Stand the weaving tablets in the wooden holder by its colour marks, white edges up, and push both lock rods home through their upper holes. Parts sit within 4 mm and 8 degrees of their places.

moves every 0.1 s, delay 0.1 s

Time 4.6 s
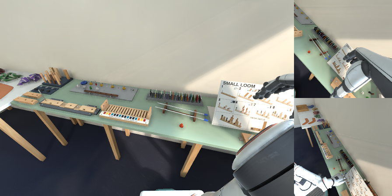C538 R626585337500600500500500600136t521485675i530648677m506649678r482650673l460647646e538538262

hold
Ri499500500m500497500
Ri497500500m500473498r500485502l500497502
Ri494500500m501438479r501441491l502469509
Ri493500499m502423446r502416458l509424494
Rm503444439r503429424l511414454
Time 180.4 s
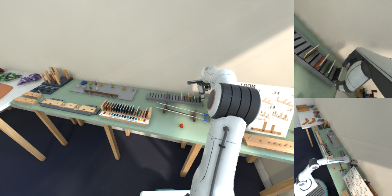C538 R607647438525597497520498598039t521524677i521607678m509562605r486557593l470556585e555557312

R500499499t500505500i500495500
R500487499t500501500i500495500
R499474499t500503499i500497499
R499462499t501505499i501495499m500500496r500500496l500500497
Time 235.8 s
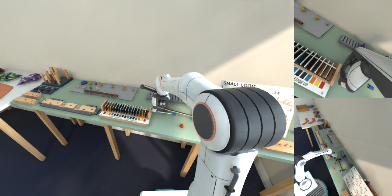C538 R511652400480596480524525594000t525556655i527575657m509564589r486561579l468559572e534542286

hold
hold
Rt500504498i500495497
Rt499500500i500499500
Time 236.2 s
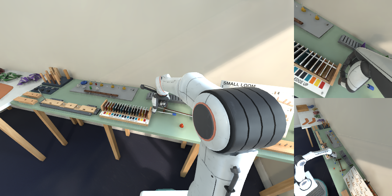C538 R511652400480596480524525594000t525556655i527575657m509564589r486561579l468559572e534542286

Rt500499500i500501500
Rt500498500i500502500
Rt500497500i500503500
Rt500497500i500504500m500500501r500500501l500500501
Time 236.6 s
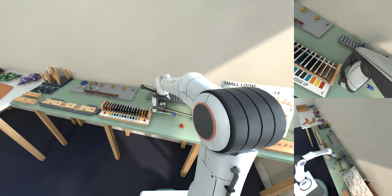C538 R511652400480596480524525594000t524554655i526576657m509564589r486561579l468559572e534542286

Rt500492500i499510500m500499507r500499502l500499502
Rt500488501i498513499m500499508r500497509l501497507
Rt500492500m500500508r500498506l502496507
Rm499500508r500496506l502498507
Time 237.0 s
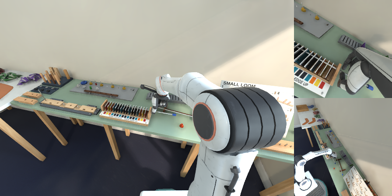C538 R511652400480596480524525594010t524544655i525588657m509563596r486558585l469557577e534542286

Rt500500499m499499507r500498505l501501504
Rm500500503l500501504
Rm500500503r500500503l500500503
Ri500499500r500501502
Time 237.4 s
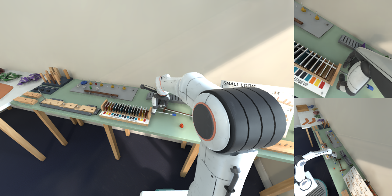C538 R511652400480596480524525594013t524543655i525591657m509562602r486556591l469556583e534542286

Rr500501502l501499501
Rm500499502
R505499498
R514499496m500500501
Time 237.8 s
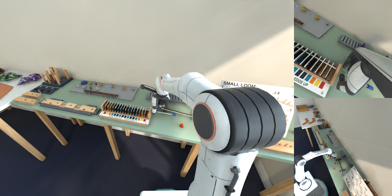C538 R512652400480596479524525594012t524543655i525591657m509561605r486557593l470555585e534542286

R524499493500500499500
R532499491499499498500
R538499490499499496500
R543499489499499494500
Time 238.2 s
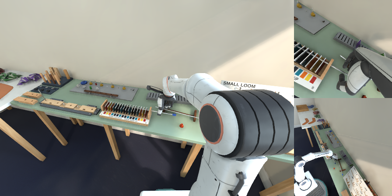C538 R525652397483596479524525594012t524543655i525591657m509562605r486557593l470555585e536541283

R546499489498499493500
R546499488498499493500
R543499489498499494500
R538499490499499496500
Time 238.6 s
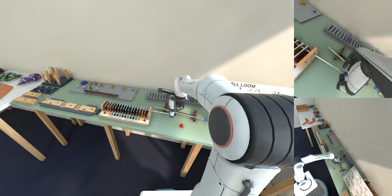C538 R545652392492597476524525594012t524543655i525591657m509562605r486557593l470555585e539540280

R530501494
R521504500
R512508507
R505510512
